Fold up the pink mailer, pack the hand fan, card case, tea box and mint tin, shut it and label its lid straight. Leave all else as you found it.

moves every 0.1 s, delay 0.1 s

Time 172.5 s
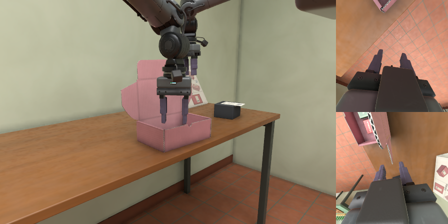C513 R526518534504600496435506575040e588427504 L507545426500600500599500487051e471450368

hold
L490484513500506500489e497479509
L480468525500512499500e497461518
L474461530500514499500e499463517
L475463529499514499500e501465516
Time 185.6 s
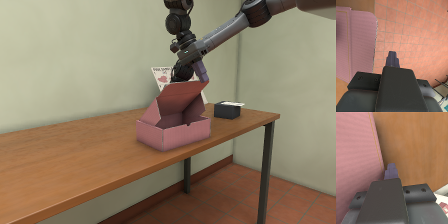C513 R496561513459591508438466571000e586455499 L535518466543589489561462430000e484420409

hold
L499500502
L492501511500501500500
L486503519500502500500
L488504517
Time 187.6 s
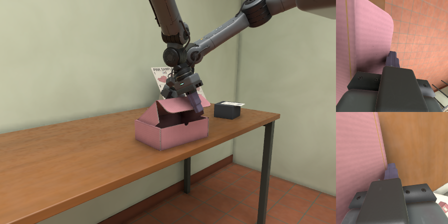C513 R496561514458590509439465571000e587455499 L530548472538592494561470426000e489437417

L491516510516500513500
L491513511518500515500
L491510511519499515500e492506489
L493506508517500513500e490513485
L503495496507500506500e490513484
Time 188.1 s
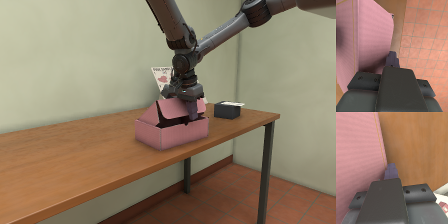C513 R496561514458590508439465571000e587455499 L526554478513596525563511423000e484441411

L513484484496500498500e493499490
L516474480493500494500e494485493
L515467480493500494500
L512462483495500496500
L507459488
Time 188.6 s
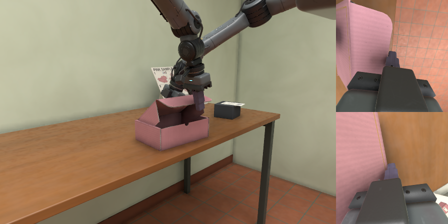C513 R496561514458591508439466571000e587455500 L533539469519597517564501423000e480434405

L502461495
L498466500
L498480501e500485497
L499494500
hold
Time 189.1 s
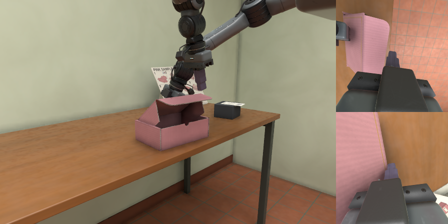C513 R496561514458591508439466571000e587455500 L532525468520597517564500423000e479426402

hold
hold
L486505516
L474511531
L482519524
L496526508e505514510
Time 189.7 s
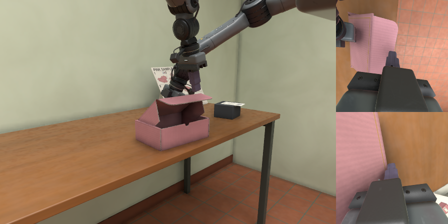C513 R496561513459591508438466571000e587455500 L525529476520597517564500423000e481429406

L500527502503500503500e502511506
L498523504507500506500
L495520507509500507500
L494518509510500507500
L494515510509500507500
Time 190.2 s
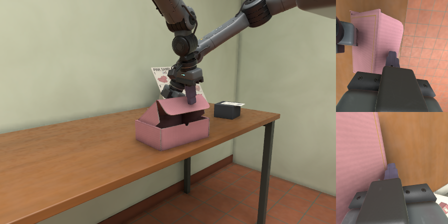C513 R496561513458591508439466571000e587455499 L524541479512596526563513423000e482436407

L494513508508500506500
L497514504506500505500
L501517498504499504500
L503518496503499502500
L504518495
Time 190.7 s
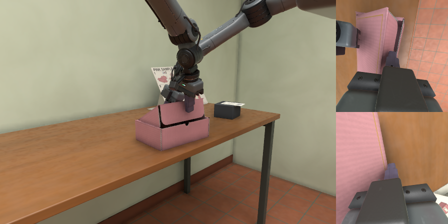C513 R496561513458591508439466571000e587455499 L523550480503593536561527426000e482442407

L503517495e502508502
L503515495e503507503
L501509498
hold
hold
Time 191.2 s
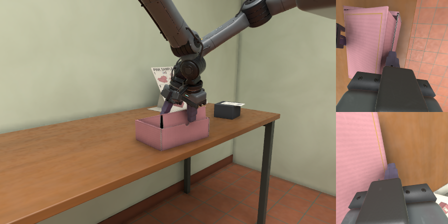C513 R496561513458591508439466571000e587455499 L525556478503593537561528426000e483445408

hold
R500481507 L507497491
R502462514500501499500 L513491483499500500500
R515460518501504497500 L509478488493500501500
R532471516500507496500 L499468498487499501500
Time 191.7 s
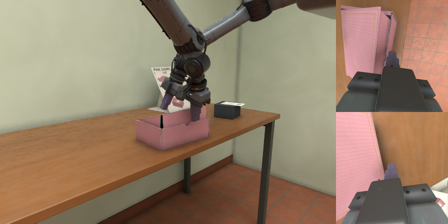C513 R499549518460591509440467573000e590446506 L528552473502594533561525425000e482442407

R543483514500508495500e528475525 L489469507484499501500e512471523
R548492511500508495500e530481523 L480477513482498502500
R549496508499508495500e531486521 L472490519482498502500
R549496509499508495500e530487518 L472501521484498501500
R549496509499508495500e530487516 L483502514490499500500
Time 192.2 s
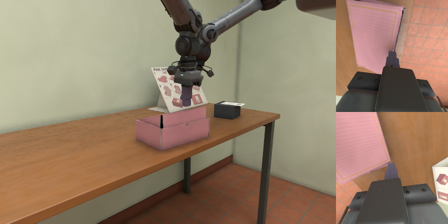C513 R524543524470594514449472581000e607436519 L516543481500600503563502423000e492433421

R549496509499508495500e531490515
R550498507499508495500e536499515 L499501499
R545497507499508496500e535501512
R528497505500505497500
hold
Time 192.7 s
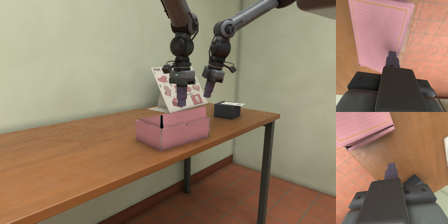C513 R548541529480596517459476588000e624433526 L515543482500600500563500423000e494433423

hold
hold
L501508500
L501516500500501500500
L502521498
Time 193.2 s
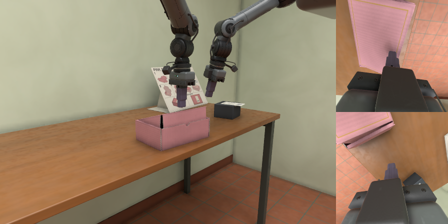C513 R548541529480597517459476588000e623433525 L515546482500600500563500422000e495436424

L502522496
L502522496
L501519498
L500516499
L500513499
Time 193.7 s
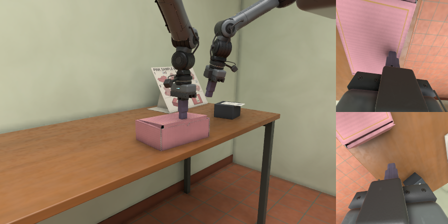C513 R548541528480597517459476588000e623433525 L516557481500600500563500422000e496443424

L500508500
R500500500 L500500500
L500479500
L500462500e492472496
L499471500e495477497
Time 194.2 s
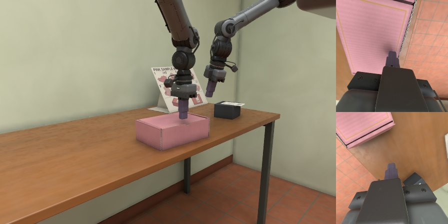C513 R548541529480597517459476588000e623433525 L516550481500600500563500422000e495438423

Le498494498
L501500499
hold
hold
hold
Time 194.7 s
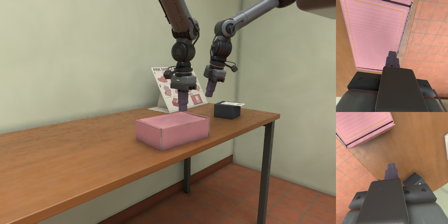C513 R548541529480597517459476588000e623433525 L516548481500600500563500422000e494437423

hold
L499500500
hold
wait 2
R518501511504494506534 L491497515503495499500
R535502521507488513500e570506512 L481493529505491498500
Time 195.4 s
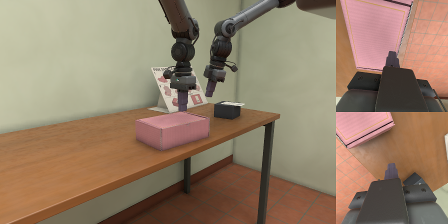C513 R550541530476595518456472586000e628433527 L514547483500600502565501424000e494437423

R545503525509487515500e587515507 L479492535506489497500
R543503524509487516500e589519497 L479492535506489498500
R540502523509486516500e583517488 L476493533506489499500
R541502524510486516500e575518480 L476492534506489499500
R542502524510487516500 L477492534507489499500
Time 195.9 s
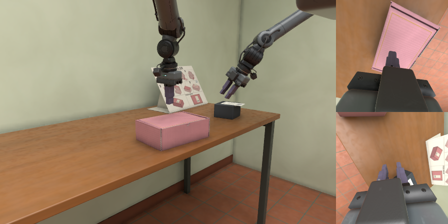C513 R573543544445580523449446566034e673442525 L501543502503599513580506440000e498440426

R543502525510487516500 L479492531507490499500
R541502525510486516500 L487496518504494499500
R542502525509486516500
R542502524509487515500
R541502524510487515500
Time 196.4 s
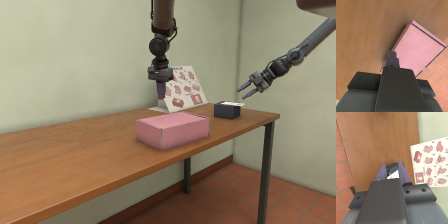C513 R596544558419556517454421542034e692446516 L495540510502598520585508448000e501441429

R541502525510487516500
R538502522509487515500
R523502511505492509500
hold
R498500501 L499500500
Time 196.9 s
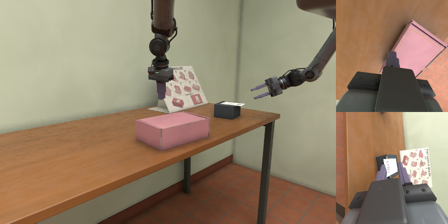C513 R612544567407537508466409524034e689456515 L495540510502598520585508448000e500441428

hold
R499503501
R497513504
R494524509 L500500500
R492529511500500500500
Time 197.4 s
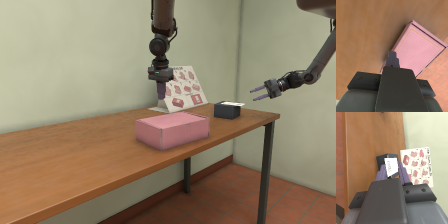C513 R610550569407537508466409524034e684463515 L495540510502598520585508448000e501441429

R491529510
R489522510
R486514511
R484506513
R484501512500500500482
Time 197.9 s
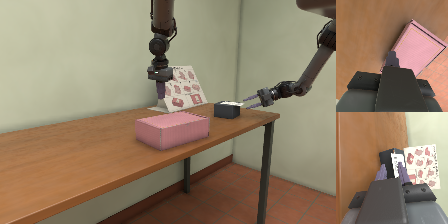C513 R603560575407537508466409525034e671479512 L495540510502598520585508448000e501441429

R490498508
R498497503500500499480
R501496500
R501496500
hold
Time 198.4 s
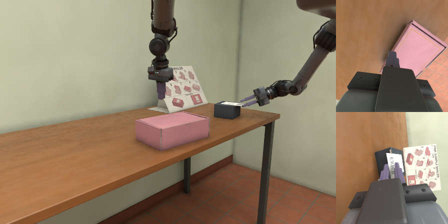C513 R601559577408538507465410524014e670478513 L495540510502598520585508448000e501441429

hold
R499500500500500501486
hold
hold
hold
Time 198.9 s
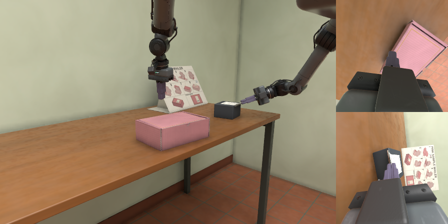C513 R600557577407536508467409523000e669478513 L495540511502598520585509448000e501441429

hold
hold
R503501497
R505496496
R511486492499500498500
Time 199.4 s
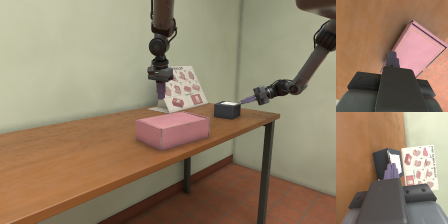C513 R601557576407536507466409524000e671476514 L495540510502598520585509448000e501441429

R515477491
R519469489
R521464485
R523462483
R519464482
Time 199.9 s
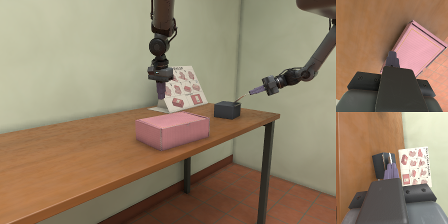C513 R612539569408538508465409524000e690452515 L495540510502598520585508448000e501441429

R495477477500501501500
R469492471500502501500
R457499468500503500500
R457500469500503500500
R460500470500503500500
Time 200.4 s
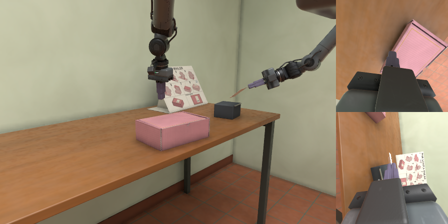C513 R598534553408537512467409526000e696446512 L495540510502598520585508448000e501441429

R459500470500503500500
R459500470499503500500
R458499469500503500500
R458499469500503500500e479510511
R459500470500503500500e475511512
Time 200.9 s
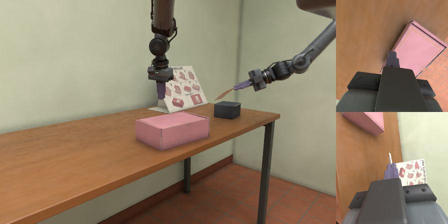C513 R575534536409537518468409528000e688451517 L495541510502598520585508448000e501442429

R459499471500503500500e473513511
R459500470500503500500
R459500469500504500500
R459500468500504500500
R458500469500503500500e461520505
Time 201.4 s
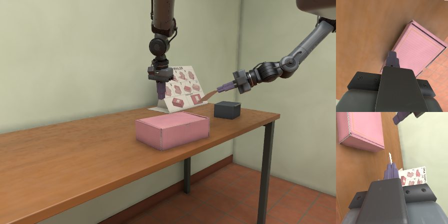C513 R552533519410537524470409530000e671461521 L495540510502598520585508448000e501442429

R458500470500503500500e458520503
R459499470500503500500e458521500
R459500469500503500500e457522496
R459500470500504500500e456522493
R459500469500504500500e455521490
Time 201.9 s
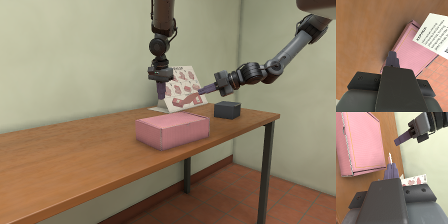C513 R529533502412537529472409532000e648472520 L495540510502598520585508448000e501442429

R459500469500503500500e455520486
R461499471500503500500e459517484
R477500482
R493500495
hold
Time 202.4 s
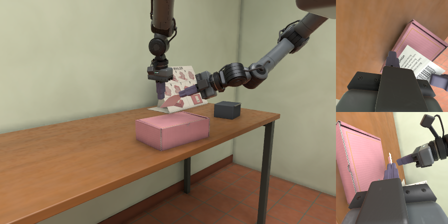C513 R514533490413537533474409533000e631480514 L495540510502598520585508448000e501441429

hold
R503516498
R506532496500499500500
R507535495
R506530495e496513490 L503503499
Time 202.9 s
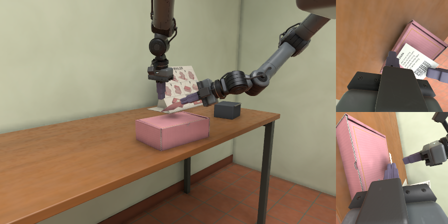C513 R516544489413537532473409533000e631484510 L495541510502598520585508448000e501441429

R504524494e495510491 L513515497500499500500
R504519494e497509492 L523529493
R504514496 L520532492
R503511498 L509527494
R500505499 L502518498
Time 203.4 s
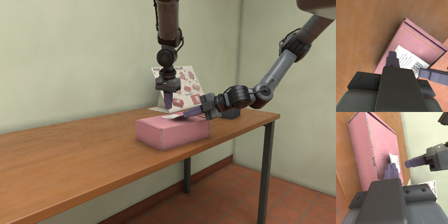C513 R518554486413537532473409533000e630489506 L503553507502598519586508449000e502449428

R500501500500500500512 L500512500
R500498500 L500508500
R500497500 L500507500
hold
hold
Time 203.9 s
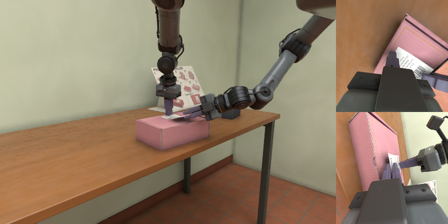C513 R518553486413537532473409533012e630489506 L503557507502598520586508449000e503452429

hold
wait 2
R501500499
R505500493
R512500486
R519500476
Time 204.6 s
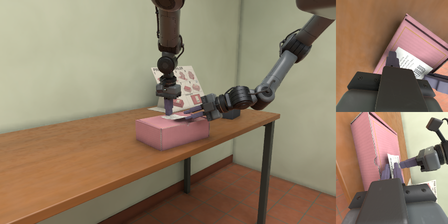C513 R521553483413537532473409533012e631490506 L503557507502598519586508449000e504452429

R522503471500500500488e503510491
R511519475e494515484
R496533485e489519477
R491527495e491513482
R494515504e495504493
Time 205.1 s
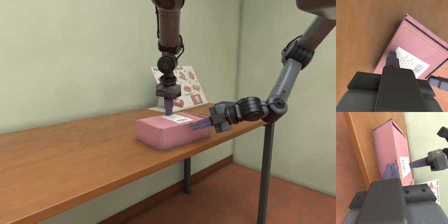C513 R524563473413537532474409533000e629497497 L503557507502598520586508449000e504452429

R497506506
hold
hold
hold
R500500501 L506503492
L512503485e486495491
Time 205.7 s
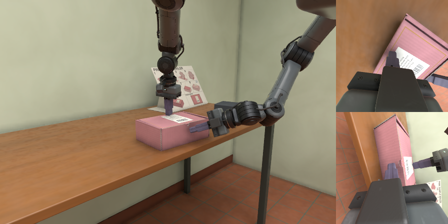C513 R523565474413537532473409533000e628497497 L503557507502598520586509449000e502452428

L516504480
L517504479
L517504479
L516504479
L516504479
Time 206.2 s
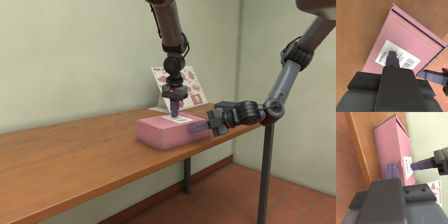C513 R523565474413537532473409533000e628498497 L510558498501598521585510449000e495449422

L517504479
L517505480
L515505481e496500496
L511504486
L506504492
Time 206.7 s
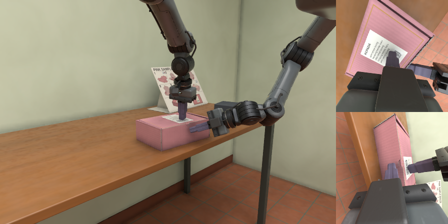C513 R523565474413537532473409533000e628497497 L518558489501598521585510449000e491449418

hold
hold
hold
L500484496499499500540
R502498500 L497466493499498500540
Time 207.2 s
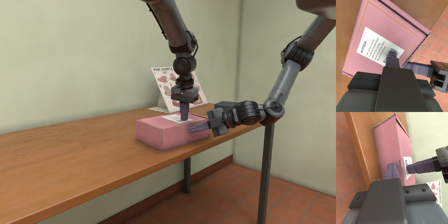C513 R524565474413537532473409533000e628497497 L519556488501598520586509449000e490447418

R513489495 L484463489501497502540
R525480493499501500540 L474472480501496503540e480478477
R531479501495503497540 L470480473500495503540e479481472
R530479512491505495540 L468484471500494503540e480484470
R527478521488506494540 L467486472501494503540e481486468
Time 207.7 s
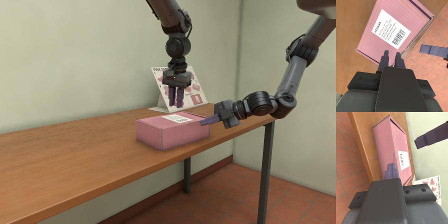C513 R536556475416543533471413540002e638492505 L505541476495598521589514457035e480436404

R526479524487507494540 L467486471501495503500
R526479524487507494540 L467487470500494503500
R527480524487507493529e536466522 L467487470500494503500
R527480526487507493500e537463519 L467487471500495504500
R525480525487507493500e539463514 L469488474500495504500
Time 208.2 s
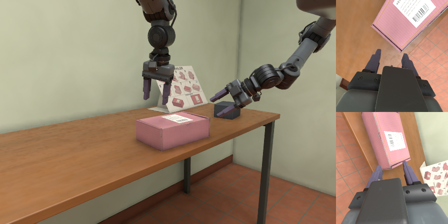C513 R550544489427561531468430564060e658475518 L487533459486597521592520467061e472430384

R526480524487507493500e537464509 L482493484
R525482523488506494500e531467506 L494498494
R517489516492504496500
hold
hold
